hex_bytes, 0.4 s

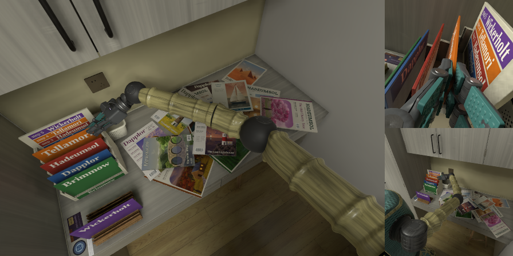R -445 661 454, -80 38 -47, -51 0 86, 4. Base. Camera 909, -6 83 56, 100 7 0

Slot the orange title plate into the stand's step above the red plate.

7BC7FE817800800800FFF800800800
